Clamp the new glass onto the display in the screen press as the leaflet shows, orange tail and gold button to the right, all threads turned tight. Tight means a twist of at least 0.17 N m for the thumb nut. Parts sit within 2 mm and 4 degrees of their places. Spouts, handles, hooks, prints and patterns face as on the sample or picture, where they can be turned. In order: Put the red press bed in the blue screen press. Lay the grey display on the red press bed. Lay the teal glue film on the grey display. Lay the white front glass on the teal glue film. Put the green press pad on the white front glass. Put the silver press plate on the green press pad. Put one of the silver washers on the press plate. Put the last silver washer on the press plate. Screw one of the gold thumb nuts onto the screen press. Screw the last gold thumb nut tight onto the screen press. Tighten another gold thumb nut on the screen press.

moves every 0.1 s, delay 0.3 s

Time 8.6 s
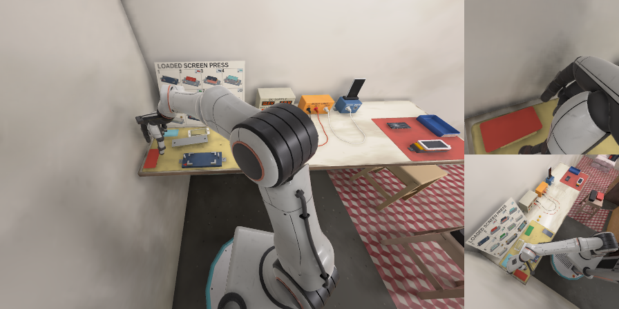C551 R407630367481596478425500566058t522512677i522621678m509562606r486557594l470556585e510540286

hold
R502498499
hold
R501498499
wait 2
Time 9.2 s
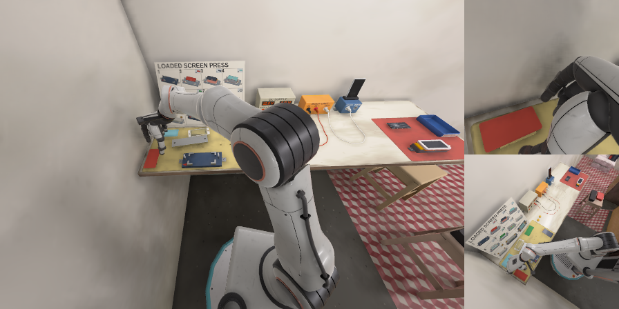C551 R407630367480596479425499566058t522512677i522621678m509562606r486557594l470556585e510540286

R500503499
R499507499
R498512498
R497514498
R497515499
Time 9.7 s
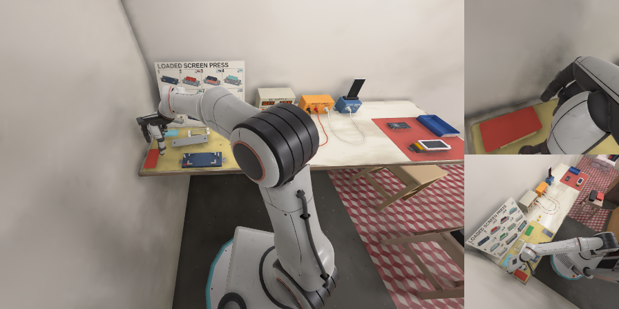C551 R407631367481596479425500566058t522512677i522621678m509562606r486557594l470556585e510540286

R497513501
R497510501
R498506501500500501500
R499502501
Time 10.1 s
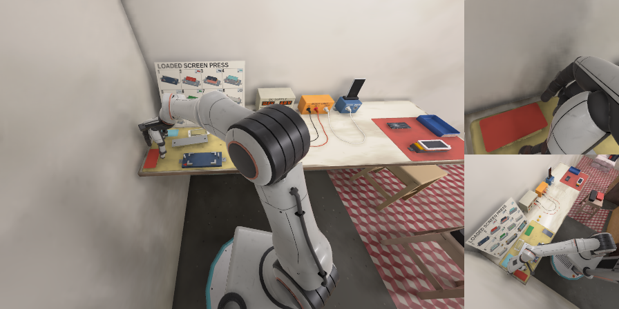C551 R405637367481596478425500566058t522512677i522621678m509562606r486557594l470556585e508542287

hold
hold
hold
R501500499
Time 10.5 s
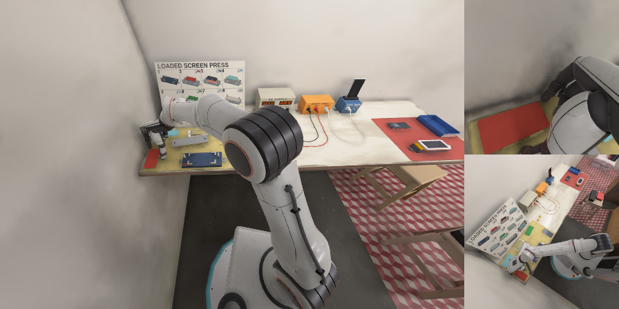C551 R404640368480596478425499566058t522512677i522621678m509562606r486557594l470556585e507543289

R500501500
R499502500
R501499499
Rt499501500
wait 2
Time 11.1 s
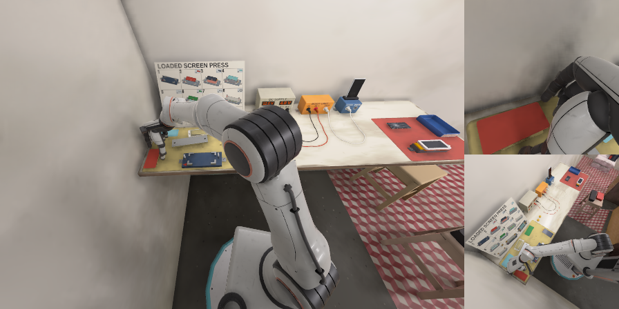C551 R404640368480596478425499566059t522511677i522621678m509562606r486557594l470556585e506544290

hold
hold
R499498497498500502500
R497498494496500503500
R497498491496500504500
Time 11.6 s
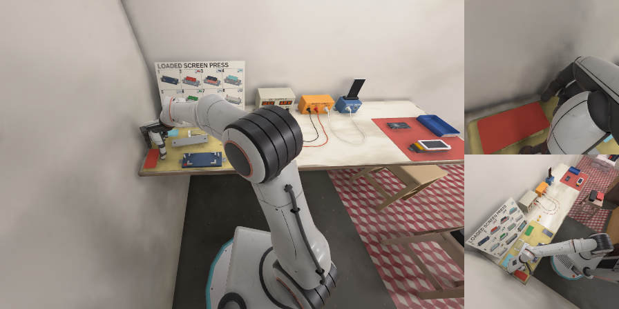C551 R404640368480596478425499566058t522512677i522621678m509562606r486557594l470556585e506543289

R499498488496500504500
R501499486
R502500486
R501499489500502500500
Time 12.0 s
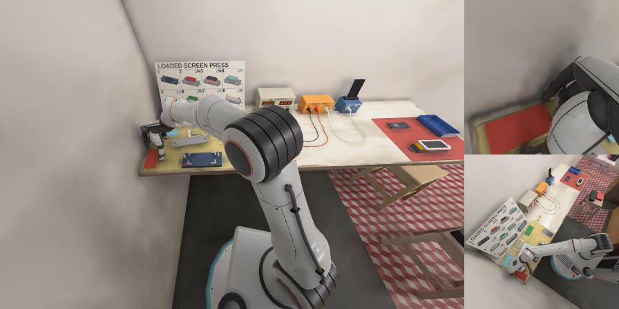C551 R402640365476593473425499566058t521512677i522621678m509562606r486557594l470556585e507543289

R501498493500505500500
R503499496500510500500
R504500497500515500500
R504499497500517500500
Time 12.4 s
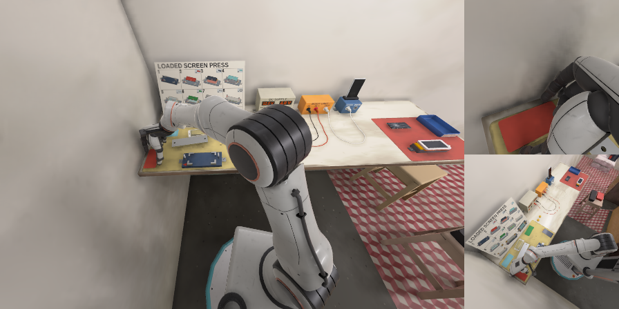C551 R402639360474593473427499568058t521512677i522621678m509562606r486557594l470556585e508541287

R504499498500517500500
R504499499500515500500
R503499498500514499500
R503499498500513499500
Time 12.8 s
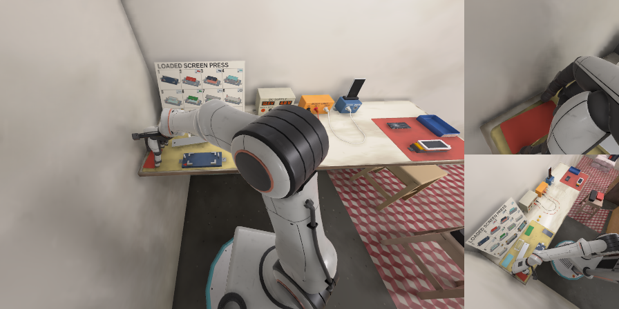C551 R404640360468592479444500583058t521512677i522621678m509562606r486557594l470556585e510538281

R502499498501512500500
R503499499501512500500
R503500498500512499500
R502499498500513499500
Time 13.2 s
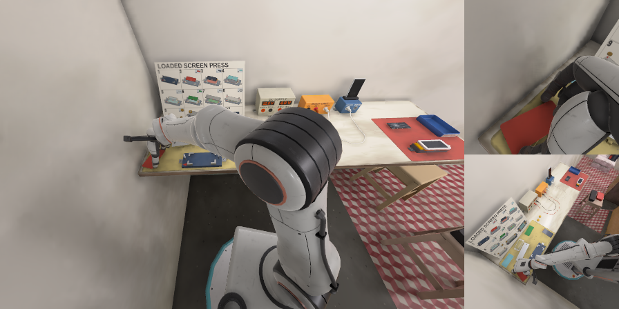C551 R405640360464592486462500593058t521512677i522621678m509562606r486557594l470556585e511536277

R502499498500514500500
R503499499500516500500i499500500
R503499498500517500500
R503499498500517500500
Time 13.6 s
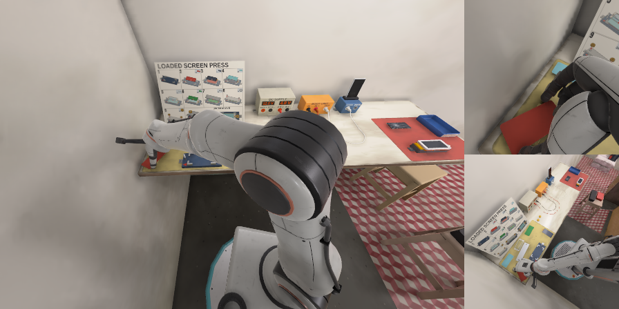C551 R405640359462592493481500598058t521512677i522621678m509562606r486557594l470556585e511535274

R503500498500517499500
R502500498500517499500
R502499498500516500500
R502496500500504498500
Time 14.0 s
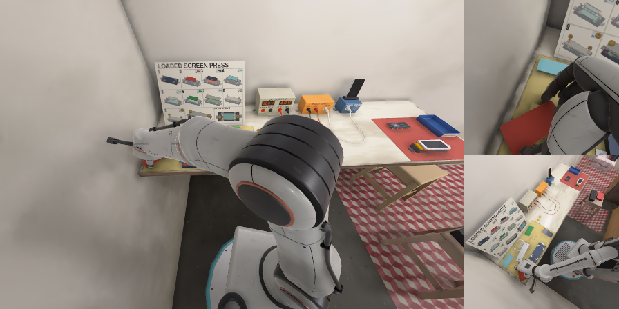C551 R406639359461592502506500600058t521512677i521621678m509562606r486557594l470556585e510535271

R501494501500490496500
R500491502499484495500
R499491502499485495500
R499493501500490497500
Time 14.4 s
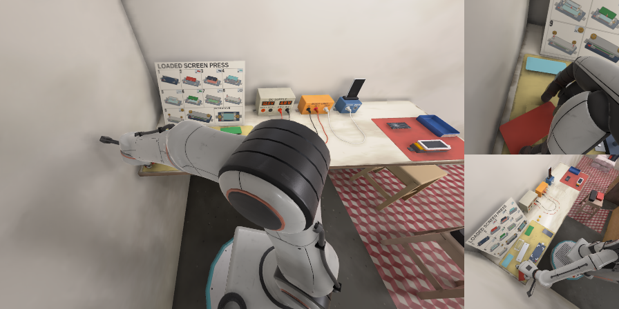C551 R407639359464593507518499598058t521512677i521621678m509562606r486557594l470556585e507536271

hold
hold
hold
R500500498500498499500t500505500i500494500
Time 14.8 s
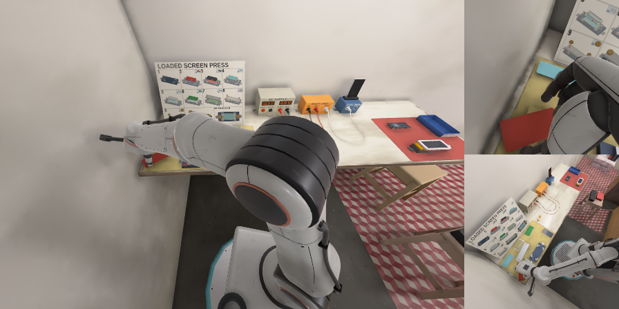C551 R406636360469595500499500600058t521512677i521621678m509562606r486557594l470556585e509535271

R499500497500496498500t501509499i501488494
R498500498500493496500t500511493i500487490
R499500500501489495500t500511487i500491489
R499500500501487494500t500508487i500496491
R500500499501486494500t500502494i501497491
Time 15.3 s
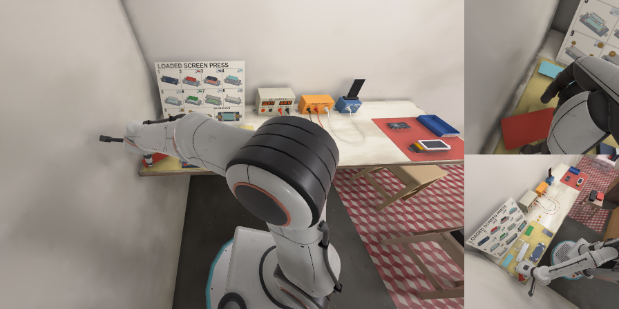C551 R406636359470595499497500600054t521514677i521618678m509562606r486557594l470556585e509535271

R499500499501485494500t501504492i501499498
R499500500502485494500t502505492i502496494
R499500500502485494500t501502495i501499498
R500499499502485494500i500500498
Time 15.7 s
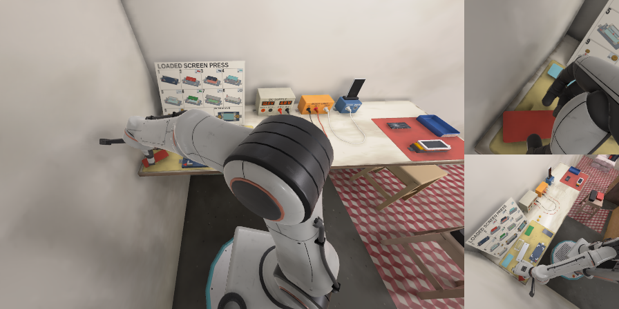C551 R406637359480598496477500597034t522528663i522604663m509562606r486557594l470556585e508536273

R500499499503485494500t501498501
R499501499504485494500t500499500
R499501499503487495500
R500500499502490497500t499501500
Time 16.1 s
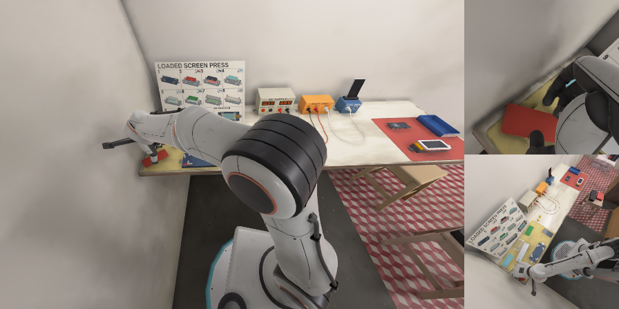C551 R406637359489599495458500591029t523531657i523602659m509562606r486557594l470556585e507537275

R501501499502493498500
R501503499501496499500
hold
hold
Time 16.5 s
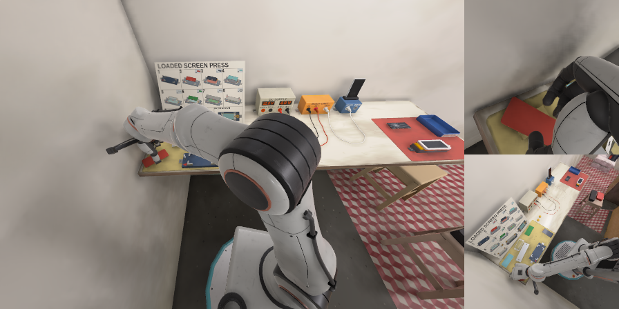C551 R405638359499600498440501580031t523530657i523603659m509562606r486557594l470556585e507538276

hold
R501502499
R501505499500501501500
R501507499
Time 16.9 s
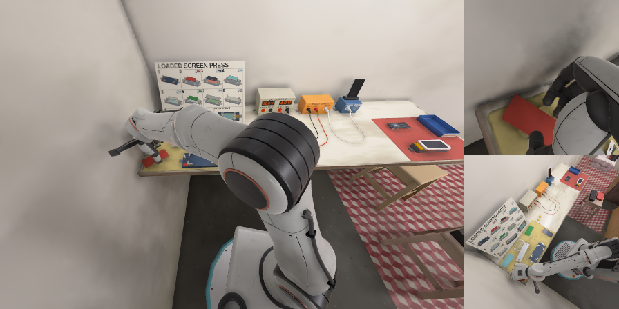C551 R406639359500600500436500577030t523530657i523603659m509562606r486557594l470556585e506538276

R501507500
R501506500
R501505500
hold
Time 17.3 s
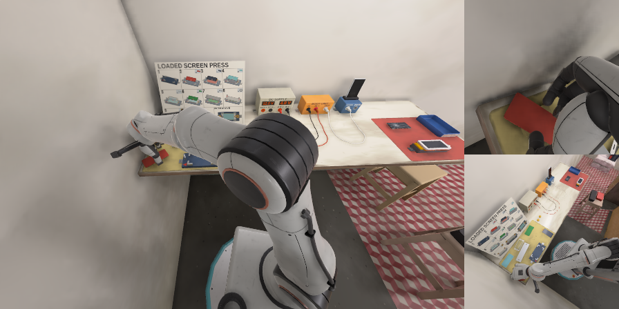C551 R406641358500600500436500577030t523530657i523603659m509562606r486557594l470556585e506538276

hold
R501499499
hold
hold
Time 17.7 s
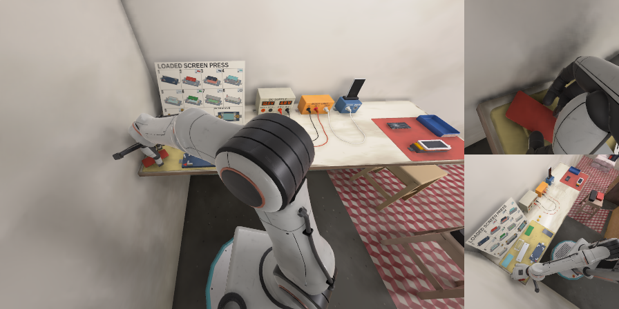C551 R406643359500600500437500577030t523530657i523603659m509562606r486557594l470556585e505539277

R501501500
R501502500
hold
R501499499
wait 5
R501500499t501503497i501497497
R501501499t501505497i501495497
hold
Rt500498501i500501500
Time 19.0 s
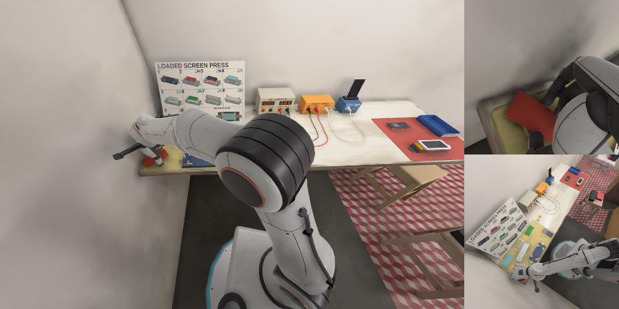C551 R406644359499600500437500577030t523531657i523603659m509562606r486557594l470556585e505539277

Rt500501501i500498500m500500498r500500499l500500499
R501500500t500503500i500496499m500499495r500500496l501500496
Rt500505497i500495498r500500496l501501496
Rt500504498i500497499m500500495r500500496l501501496
R501498500m500500495r500500496l501501496
R501494499r500500496
